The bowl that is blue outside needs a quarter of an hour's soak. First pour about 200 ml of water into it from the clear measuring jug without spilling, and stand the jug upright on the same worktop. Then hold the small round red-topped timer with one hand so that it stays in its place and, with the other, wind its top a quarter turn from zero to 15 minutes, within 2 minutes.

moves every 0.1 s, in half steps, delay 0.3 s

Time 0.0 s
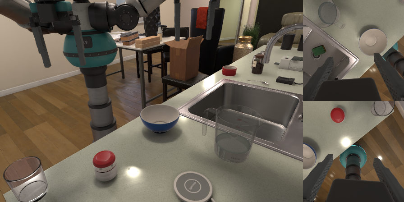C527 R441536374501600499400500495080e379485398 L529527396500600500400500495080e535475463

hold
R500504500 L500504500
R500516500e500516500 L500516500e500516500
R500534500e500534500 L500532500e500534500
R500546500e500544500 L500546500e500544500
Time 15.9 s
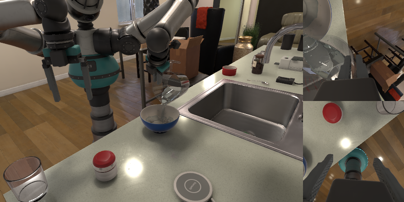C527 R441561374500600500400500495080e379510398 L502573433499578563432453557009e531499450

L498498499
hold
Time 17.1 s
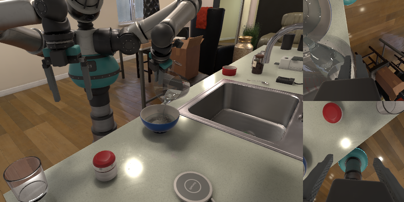C527 R441561374500600500400500495080e379510398 L504574436494585553435457563009e536503459

L504504510479500508500e487484566
L505502509482500507500
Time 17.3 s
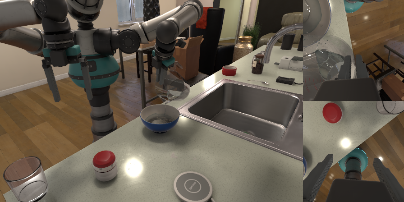C527 R441561374500600500400500495080e379510398 L505576438490589544437459567009e541510469

L506500507484500506500
L504498506487500505500e488496545
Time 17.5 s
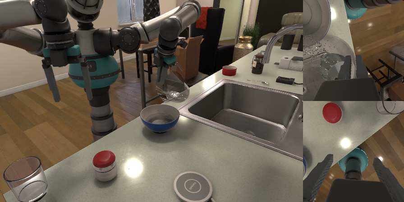C527 R441561374500600500400500495080e379510398 L505576439485593535440464571009e540509480

L503496503
L502496501498500499500
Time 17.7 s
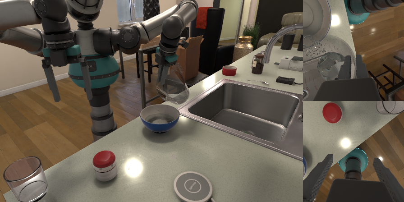C527 R441561374500600500400500495080e379510398 L506577440483594530441466573009e539509483

hold
hold
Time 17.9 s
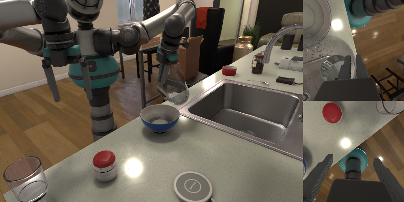C527 R441561374500600500400500495080e379510398 L506577440481595526441468574009e537508488

hold
hold
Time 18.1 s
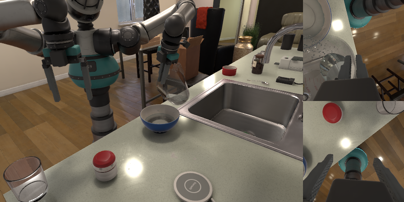C527 R441561374500600500400500495080e379510398 L506576440481595526441468574009e537508489

L500500500500500500500
hold
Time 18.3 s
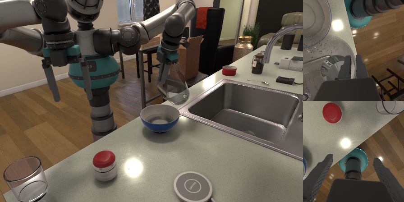C527 R441561374500600499400500495080e379510398 L506576440481595526441468574009e537508489

L500498500
hold
